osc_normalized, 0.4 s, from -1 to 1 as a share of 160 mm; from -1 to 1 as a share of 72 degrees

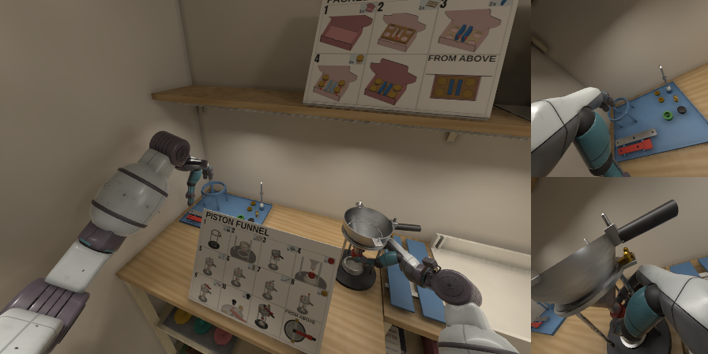R 646 -266 93, 21 85 -47, 97 -25 0, 28, tips 22 33 153, 30 83 154, 6 80 154. L 779 330 228, 0 7 -100, -100 3 1, 119, tips 22 30 142, 30 -146 143, 5 -146 144. Base. Camera 138 8 696, 85 9 -52, 10 -99 0

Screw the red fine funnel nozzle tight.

[0.006, -0.006, 0.006, -0.001, -0.002, 0.177, 0.78, 0.000, 0.000, 0.000, 0.000, 0.000, 0.000, 0.000, 0.000, 0.000, 0.000, 0.000, 0.000, 0.000, 0.000, 0.000, -1.00, 0.000, 0.000, 0.000, 0.000, 0.000, 0.000, 0.000, 0.000, 0.000, 0.000, 0.000, 0.000]
